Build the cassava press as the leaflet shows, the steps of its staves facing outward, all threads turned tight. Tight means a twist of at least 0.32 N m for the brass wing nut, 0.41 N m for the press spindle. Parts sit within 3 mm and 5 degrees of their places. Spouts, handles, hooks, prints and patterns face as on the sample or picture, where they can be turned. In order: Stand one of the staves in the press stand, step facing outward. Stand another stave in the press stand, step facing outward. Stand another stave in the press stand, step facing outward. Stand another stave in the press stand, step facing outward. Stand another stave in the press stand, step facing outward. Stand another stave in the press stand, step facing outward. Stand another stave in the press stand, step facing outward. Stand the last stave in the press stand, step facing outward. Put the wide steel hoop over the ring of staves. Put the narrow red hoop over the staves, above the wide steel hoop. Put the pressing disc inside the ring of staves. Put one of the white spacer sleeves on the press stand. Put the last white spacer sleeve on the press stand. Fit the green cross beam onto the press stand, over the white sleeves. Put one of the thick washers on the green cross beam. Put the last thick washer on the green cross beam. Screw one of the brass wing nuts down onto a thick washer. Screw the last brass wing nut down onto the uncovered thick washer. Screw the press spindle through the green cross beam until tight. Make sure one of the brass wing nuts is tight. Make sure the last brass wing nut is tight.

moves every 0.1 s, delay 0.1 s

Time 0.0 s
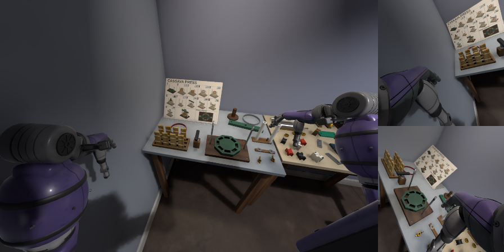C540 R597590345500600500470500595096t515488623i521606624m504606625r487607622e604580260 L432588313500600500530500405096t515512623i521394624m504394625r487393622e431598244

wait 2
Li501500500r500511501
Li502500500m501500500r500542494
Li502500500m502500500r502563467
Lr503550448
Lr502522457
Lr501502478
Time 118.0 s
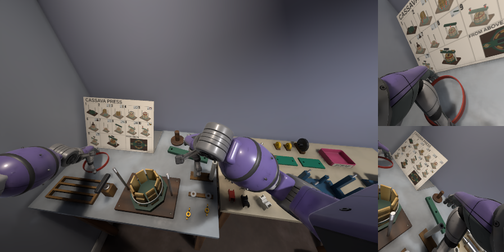C540 R502599322500600500471499596096t515476616i521618617m504619618r487619614e572590284 L377636345499600500539501408096t516515621i521387620m504388621r487392621e394550258

L506438499500505499500e479462483
L510436498500507499500e482464482
L514436497500508500500e485466482
L521441496499508500500e490471485
L529445495499508499500e493474488
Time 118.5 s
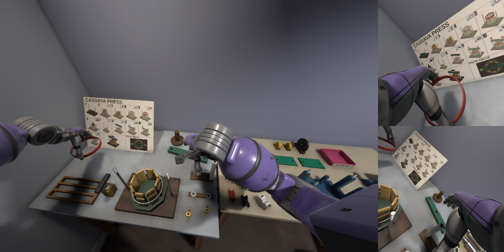C540 R502599322500600500471499596096t515476616i521618617m504619618r487619614e572590284 L384603343499600501527501404096t516515621i521387620m504388621r487392621e386532248

L539460493500508499500e495481490
L548474491500507500500t498496500i500509503e497486493
L556485488500507500500e499491497
L559495485499508500500e502494503
L562500480499508499500e502497503
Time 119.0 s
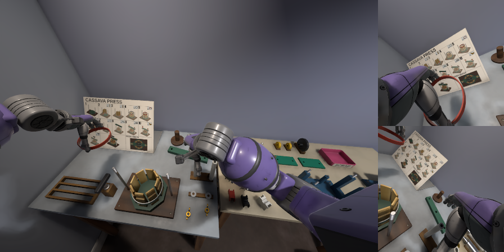C540 R502599322500600500471499596096t515476616i521618617m504619618r487619614e572590284 L410590338499600501514501401096t515516620i521388620m504388622r487392621e384525246

L558500476500508499500e501498502
L557500470500508499500
L555501466499508500500
L552502463499508500500
L548509462499508500500e503504506
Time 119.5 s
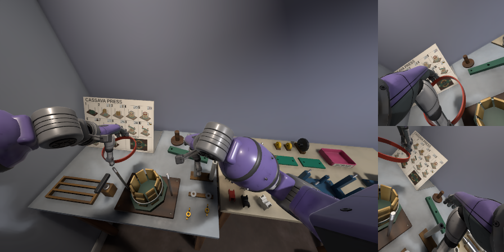C540 R502599322500600500471499596096t515476616i521618617m504619618r487619614e572590284 L440591321499600501499501400096t515516620i521388620m504388622r487392621e385525247

L542522466500508499500e506512510
L534534472500507499500e506519512
L522542481499505499500e506525511
L512542490e506527509
L505532496500501500500e505521505
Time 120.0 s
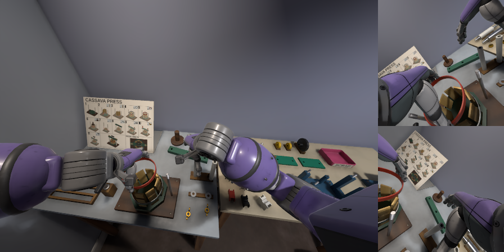C540 R502599322500600500471499596096t515476616i521618617m504619618r487619614e572590284 L455606309500600500489500401096t515516620i521388620m504388622r487392621e387532251

L502522498t500495501i499509503e503514502
L501509500
hold
hold
L499499500
hold
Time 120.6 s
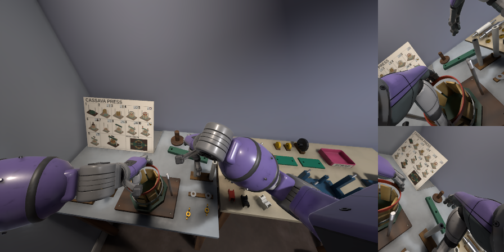C540 R502599322500600500471499596096t515476616i521618617m504619618r487619614e572590284 L456614309500600500489500401096t515516620i521388620m504388622r487392621e389539253

hold
hold
L500500499
L499502499
L499503499
L500503499
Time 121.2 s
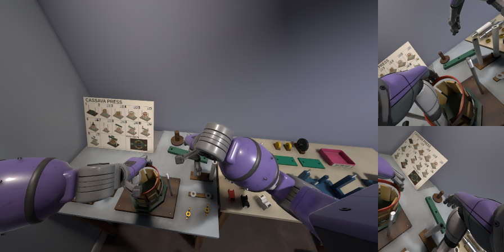C540 R502599322500600500471499596096t515476616i521618617m504619618r487619614e572590284 L455615308500600500489500401096t515516620i521388620m504388622r487392621e389539253

L500504500
L500506500
L500505500
L500504500
hold
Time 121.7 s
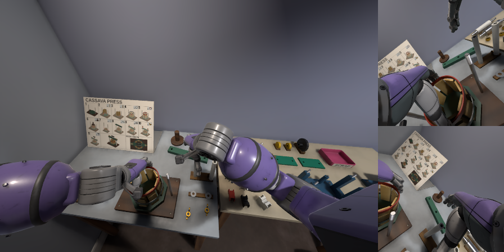C540 R502599322500600500471499596096t515476616i521618617m504619618r487619614e572590284 L455617308500600500489500401096t515516620i521388620m504388622r487392621e389541253

hold
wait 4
Rt500503502i501497503m501498501r500491503
Rt502507504i502493505m501494503r500457502
Rt500510506i502488507m502490506r502428477
Rt502509506i502491505m502490506r502438456
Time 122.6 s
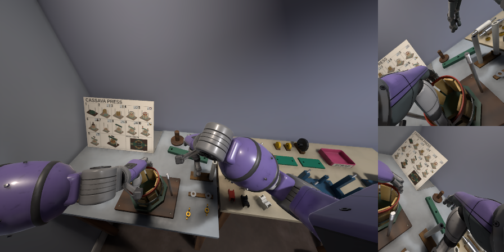C540 R502599322500600500471499596096t516480619i522613621m505615620r487589618e572590284 L455618308500600500489500401096t515516620i521388620m504388622r487392621e389542253

Rr504468456
Rt500503501r501492477
hold
Rr500500494
R499501504t499510502i500494501m500494500 L500502500
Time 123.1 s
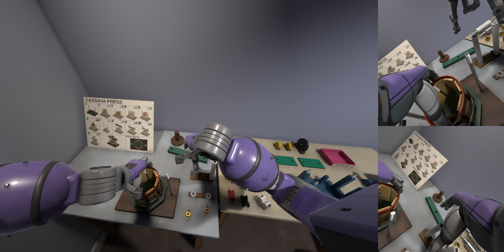C540 R502599322500600500471499596096t516488623i524605625m506606626r490540571e572590284 L455618308500600500489500401096t515516620i521388620m504388622r487392621e389542253

R497504510t499516502i500488501m500489500 L500507500
R493508522500499500500t500516501i500489500m500489500 L500510500
R489512537500498500500t500511500m500489500 L500511500
R486515549500498500500t500510500i500493499m500488500 L500508500t500498501i500505502m500502501
R483518558500498500500t500512500i500489500m500488500 L500506500t501500500i500500501m500500501
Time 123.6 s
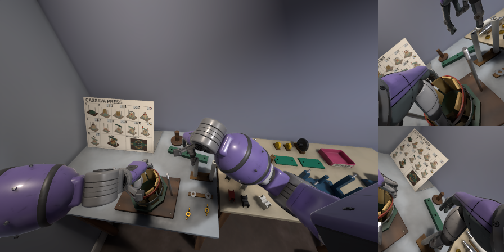C540 R498603334500600500469500595071t515506625i524591625m506592626r490540566e568589288 L455622308500600500489500401096t515516620i521388620m504388622r487392621e390545253

R481520562500497500500t500513500i500488500m500488500 Lt500501499i500499499m500499499r500499499
R481520562501497501500t500510500i500488500m500488500 Lt500501499i500499499m500498498r500498499
R481520562501497501500t500501500i500498500m500498500 L500497500t500502499i500498498m500497498r500497498
R481520562501497501500t501516497i499491499m500491498r500500498 L500491500t501503499i500497498m500497498r500496498
R481519560502497500500t500502500i500496500m500496500r501500500 L498481499t499503499e496485499
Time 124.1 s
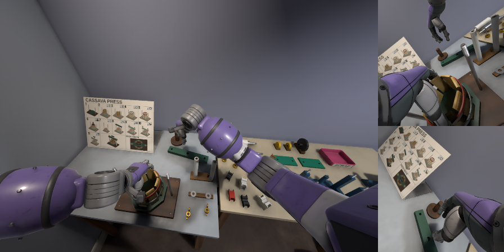C540 R488614367500600498464501593043t515519625i524577626m506577626r490540566e551582299 L456622308500600500489500401096t516519619i521385619m504386620r487390620e389544253

R483517554502497500500t501511498i500493499m500492499r500500499 L495471498500499500500t499503498m500498498r500494496e493478495
R487513542t499494501i501500501m500500501r500500501 L485466495500496500500t499503499m500498499r500493495e488477485
R491508529 L471466491500491500500t499502498i500499499m500498499e483479472
R495506515i500501500 L458474486499488500500t500502499e479484460
L448479483499486500500m500499500e479487449
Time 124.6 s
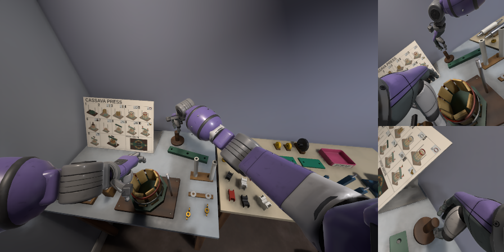C540 R482621388500600499461501592033t515524624i524572626m506571625r490540566e536571306 L449608306500600501496501400096t515523617i521383617m504383618r487382614e385535246

L442486481499485500500e482492443
L440489481500485500500e487495441
L443493481500486500500
L449495483500488500500
L461498488499492501500
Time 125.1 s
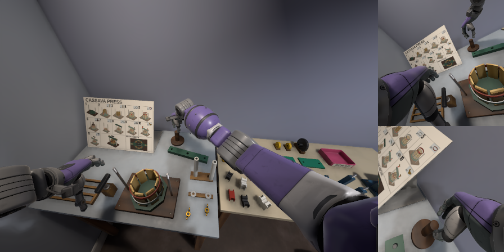C540 R481621390500600500461500592035t515522625i524572625m506572626r490540566e534570307 L417600295501600501524500403096t515524616i521382616m504382618r487381614e376532212

L473499492499495501500
L486499496
hold
hold
hold
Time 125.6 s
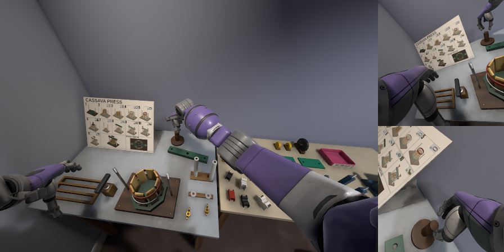C540 R481621390500600500461500592035t515522625i524572625m506572626r490540566e534570307 L406599292500600500530500405096t515524616i521382616m504382618r487381614e376532205

R499504500
R498509500500499500500
R498513500
R499514500t500504500i500498500m500497500
R500513500t500506500i500496500m500494500
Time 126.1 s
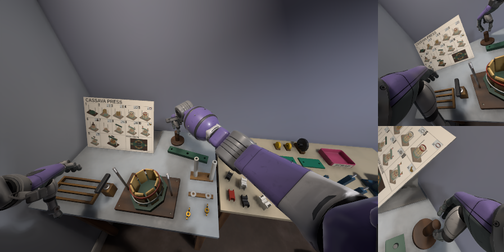C540 R480626390500600500460500592035t515522625i524572625m506572626r490540566e532570306 L406599292500600500530500405096t515524616i521382616m504382618r487381614e376532205

R500509500t500506500
R500505500t500505500i500496500m500494500
Rt501500500i500496501m500494500
Ri500496500m500497499
Ri500495500m500500499
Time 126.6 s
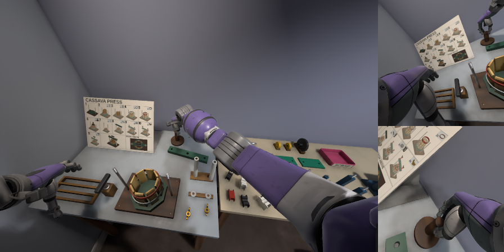C540 R480629390500600500460500592024t515527625i524566626m506565626r490540566e531570306 L406599292500600500530500405096t515524616i521382616m504382618r487381614e376532205

Rt500503499i500498499m500498499
Rt500507498i500498499m500496499r500500499
R500499500t500507499r500500497
R499492499t500506499
R498484497t500505499i499497500r500500497
R495474486500497500500r500501498
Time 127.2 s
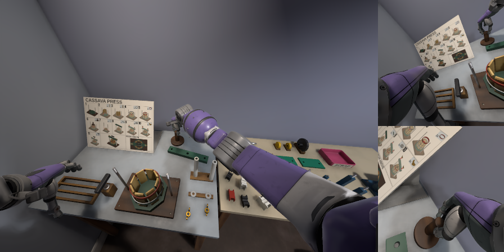C540 R480628389500600500460500592023t515527625i524565625m506564626r490540563e532570306 L406599292500600500530500405096t515524616i521382616m504382618r487381614e376532205

R492468471500493500500e527513496
R487466456500485500500
R483468445499478500500
R482471441499475500500
R482471439499474500500
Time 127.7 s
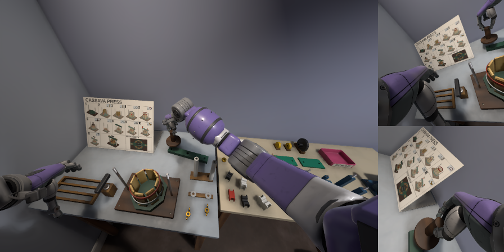C540 R474611369500600501439499579023t515526624i524564626m506563626r490541561e546578302 L406599292500600500530500405096t515524616i521382616m504382618r487381614e376532205

R481471438499474500500
R481471439499474500500
R481472439499474500500
R481472439499474500500
R480475438499474500500
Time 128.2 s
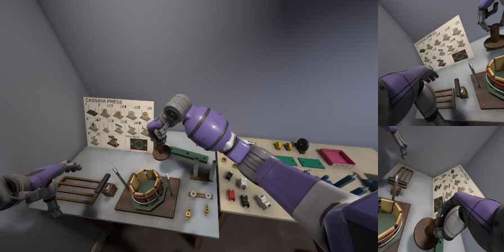C540 R465598340500600501412499547023t515526624i524564626m506563626r490541561e549579301 L406599292500600500530500405096t515524616i521382616m504382618r487381614e376532205

R481481440499476500500
R483492448499482500500
R487503460499489500500
R492511475499494500500
R497514490
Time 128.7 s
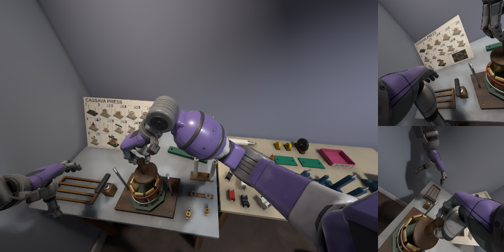C540 R457591311500600500401500513023t515526624i524564626m506563626r490541561e544581300 L406599292500600500530500405096t515524616i521382616m504382618r487381614e377532205

R499509498
R500503500
hold
hold
hold
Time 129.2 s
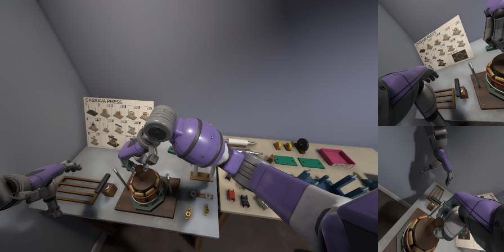C540 R456596309500600500401500511023t515526624i524564626m506563626r490541561e544583298 L406599292500600500530500405096t515524616i521382616m504382618r487381614e376532205

hold
hold
R500500501500500501500
R500501501499500503500
R500501501
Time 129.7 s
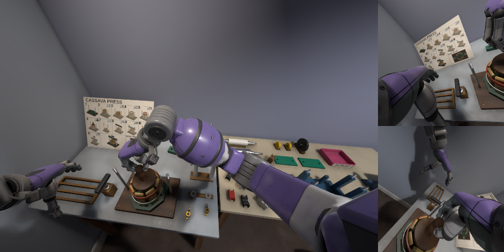C540 R456596309499600500401499511023t515526624i524564626m506563626r490541561e545583298 L406599292500600500530500405096t515524616i521382616m504382618r487381614e377532205

R500501500499500502500
R499503500
R500505500
R500505500
R500504500
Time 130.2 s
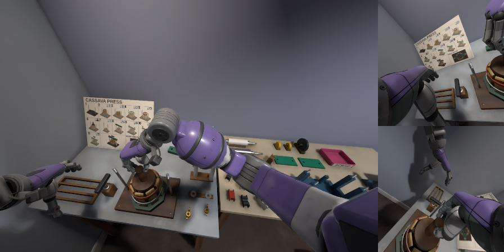C540 R456597309496600498401496512023t515526624i524564626m506563626r490541561e546584297 L406599292500600500530500405096t515524616i521382616m504382618r487381614e377532205

hold
hold
hold
hold
hold
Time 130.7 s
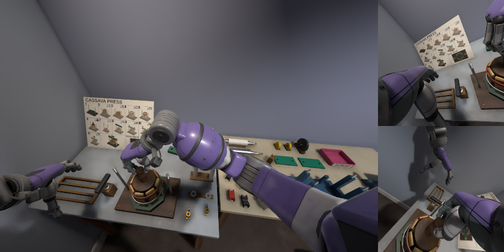C540 R456599309496600498401496512023t515526624i524564626m506563626r490541561e546585297 L406599292500600500530500405096t515524616i521382616m504382618r487381614e376532205

R500504500
R500511500
R500521500499500500500
R500529500
R500533500499500500500
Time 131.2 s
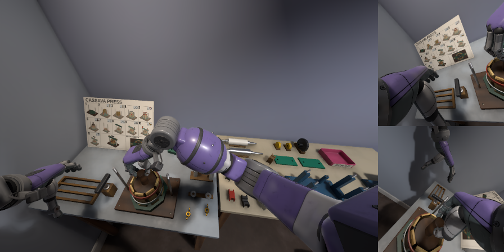C540 R455607309496600498401497511023t515526624i524564626m506563626r490541561e548588294 L406599292500600500530500405096t515524616i521382616m504382618r487381614e376532205

R501533499
R501525500
R500516500500500499500t501504499i500498499m500498499r500500499
R500508500t500501500i500499500m500499500
Rt500499500i500501500m500501500r500500501
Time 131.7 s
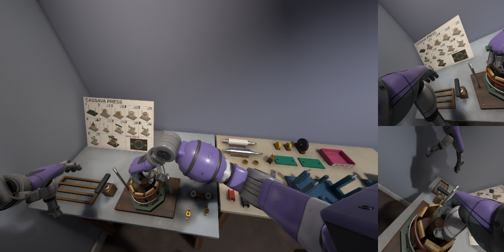C540 R456619309497600497401498512023t515526624i524564626m506563626r490541561e550591290 L406599292500600500530500405096t515524616i521382616m504382618r487381614e376532205

Rt500499500i500502500m500502500r500500501
Rt500498500i500502500m500502500
Rt500498500i500503500m500503500
Rt500495500i500507500m500507500
Rt500497500r500499502
Rt500499500i500503500r500499503
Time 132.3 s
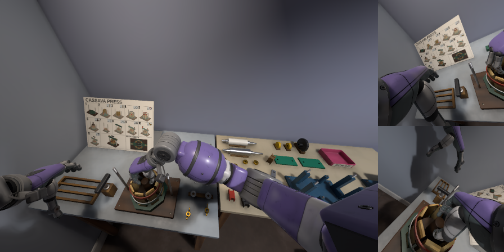C540 R456619309497600497401498512034t515522625i524570626m507570626r490541562e550591290 L406599292500600500530500405096t515524616i521382616m504382618r487381614e376532205

Rr500499503
Rr500500502
hold
Rr500500501
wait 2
R499493500
R500484500
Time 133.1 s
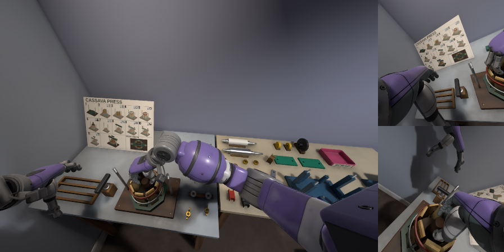C540 R456619309497600497401498512036t515521625i524572626m507572626r490540566e549591290 L406599292500600500530500405096t515524616i521382616m504382618r487381614e376532205

R503475501
R509471503499502500500t500501500i500498500m500499500
R523475510500507500500t500506499i500496499m500497499r500500499
R539484516501512500500t500502500i500498500m500498500r500500501
R552494521501516499500m500499500r500500501
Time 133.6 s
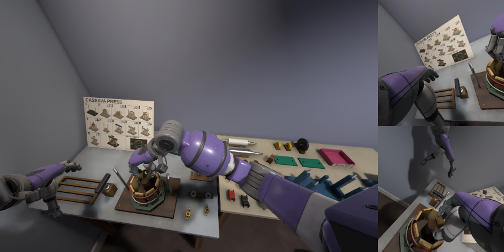C540 R463606312497600497402497518030t515524624i524569625m506570625r490540566e556588293 L406599292500600500530500405096t515524616i521382616m504382618r487381614e377532205

R560500524501519498500i500501500
R562504525500520498500
R560505524500519498500r500500499
R555505522501517498500
R548504520501514498500
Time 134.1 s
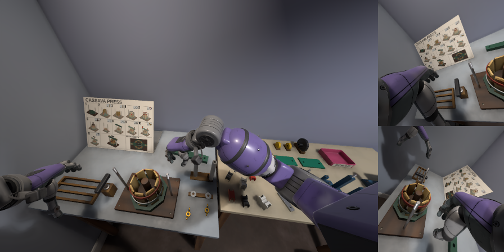C540 R494607325499600499414499551031t515524625i524570625m506570625r490540566e582584285 L406599292500600500530500405096t515524616i521382616m504382618r487381614e376532205

R535503515500509499500
R521502509
R510502504
hold
hold
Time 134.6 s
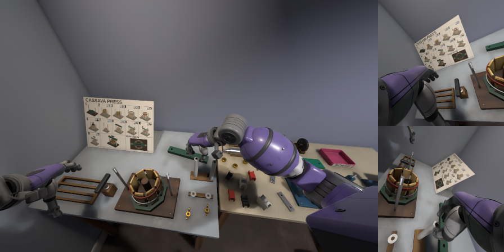C540 R507608330499600500420500560031t515524625i524570625m507570625r490540566e590581282 L406599292500600500530500405096t515524616i521382616m504382618r487381614e376532205

hold
hold
R499504500
R499509500501500500500
R499513500
R500515500t500503500i500497500m500497500
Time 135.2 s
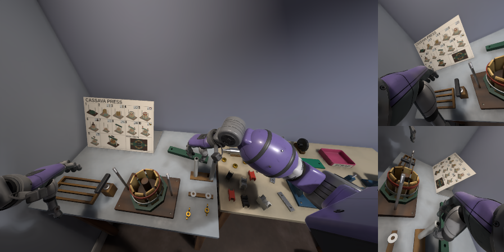C540 R507611330500600500420500560031t515524625i524570625m506570625r490540566e590582281 L406599292500600500530500405096t515524616i521382616m504382618r487381614e376532205

R500513500t500506500i500495500m500495500
R500510500i500495500m500495500
Rt500505500i500495500m500495500
Rt500505500i500495500m500495500
Ri500495500m500495500
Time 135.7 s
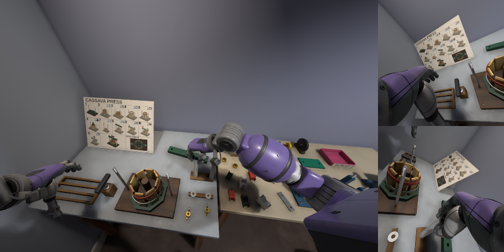C540 R507615330500600501420499560018t515530625i524563625m506563626r490540566e590583279 L406599292500600500530500405096t515524616i521382616m504382618r487381614e376532205

Rt500505500i500495500m500494500
Rt500500499i500500499m500494500
Rt500503499i500498499m500499499
R500499500t501505499i499497500m500500499r500500499
R500493500t501506499i499497500r500500498
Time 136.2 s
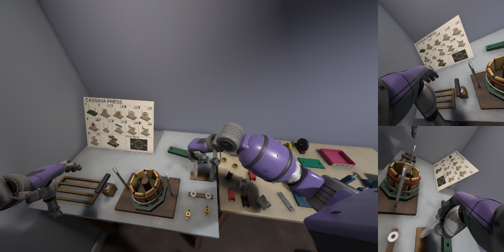C540 R507615330500600501420499560014t515531625i524561625m507559626r490540566e590583279 L406599292500600500530500405096t515524616i521382616m504382618r487381614e376532205

R500484500t500505499m500499499
R499473500m500498499r500501498
R495465499
R482466495500497500500
R466470492500494500500
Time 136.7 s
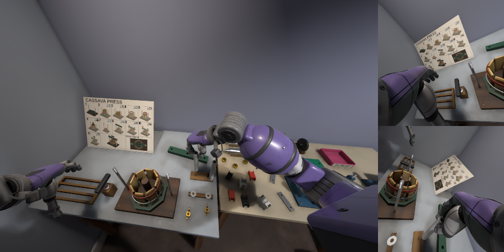C540 R504601330499600501419499558013t514532625i524561626m507559625r490541563e586580286 L406599292500600500530500405096t515524616i521382616m504382618r487381614e376532205

R453472489500491500500
R445470487500489500500
R442469486500488500500
R443469486500487500500
R443469486500487500500
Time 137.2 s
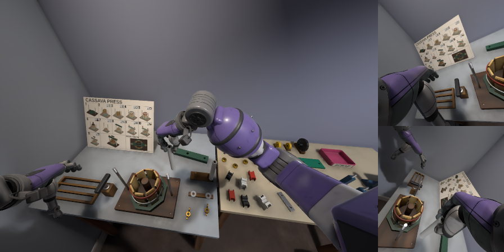C540 R479587323500600501410500543013t515532625i524561626m507559625r490541563e565579298 L406599292500600500530500405096t515524616i521382616m504382618r487381614e377532205

R441468486500487500500
R442469486500488501500e446472518
R442469485500488501500e456459520
R445470487500488501500e459455515
R449472488500489501500e457463506
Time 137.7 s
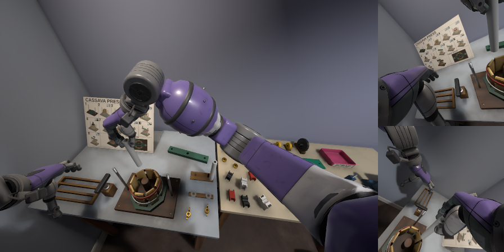C540 R447570315500600501402500521013t515532625i524561626m507559625r490541563e536565310 L406599292500600500530500405096t515524616i521382616m504382618r487381614e376532205

R459480490500493501500
R469489493
R484501497500499501500
R495510499
R500509501
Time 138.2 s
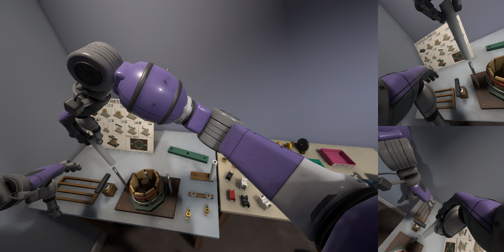C540 R431565311500600500401500511013t514532625i524561626m507559625r490541563e519554310 L407599292500600500530500405096t515524616i521382616m504382618r487381614e377532205

hold
hold
hold
hold
hold
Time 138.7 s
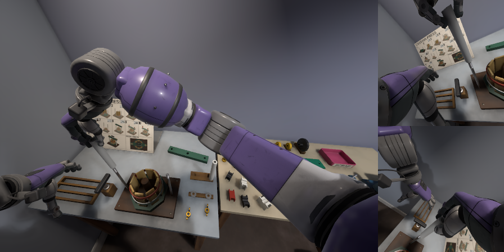C540 R431566311500600500401500512013t514532625i524561626m507559625r490541563e520555309 L406599292500600500530500405096t515524616i521382616m504382618r487381614e376532205

hold
R500501498
R500501497
R499501497
R499501497
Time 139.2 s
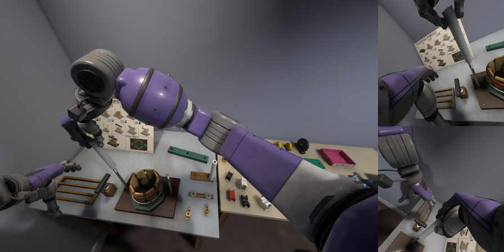C540 R431567311500600500401500512013t514532625i524561626m507559625r490541563e520555309 L406599292500600500530500405096t515524616i521382616m504382618r487381614e376532205

hold
R500500499
hold
hold
hold
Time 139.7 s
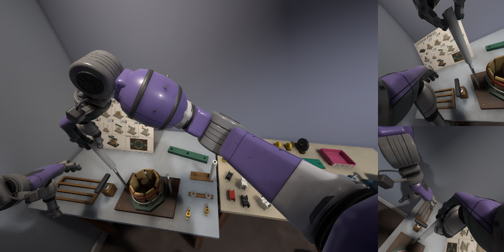C540 R431567310500600500401500512013t514532625i524561626m507559625r490541563e519555309 L406599292500600500530500405096t515524616i521382616m504382618r487381614e376532205

R500500501
hold
R500502501
R499505501
R500506500
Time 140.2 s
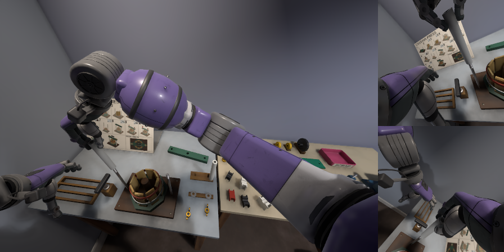C540 R431568310500600500401500512013t514532625i524561626m507559625r490541563e520555309 L406599292500600500530500405096t515524616i521382616m504382618r487381614e376532205

R500505500
R500503500
hold
hold
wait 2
R500506500
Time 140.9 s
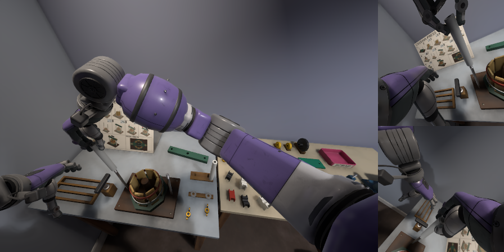C540 R430569310500600500401500512013t514532625i524561626m507559625r490541563e520557309 L406599292500600500530500405096t515524616i521382616m504382618r487381614e376532205

R501514500
R501525501
R501534501499500501500
R501541501
R501544501499500501500
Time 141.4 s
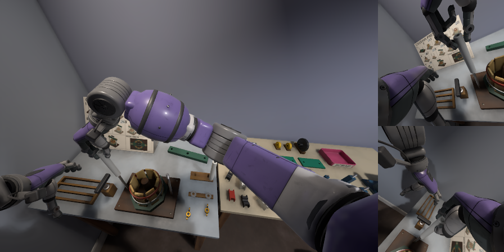C540 R431584311499600499401499512013t514532625i524560626m507559625r490541563e523565306 L406599292500600500530500405096t515524616i521382616m504382618r487381614e376532205

R501546501499500501500
R501545501499500501500
R501543501499500501500
R500538501
R500529501
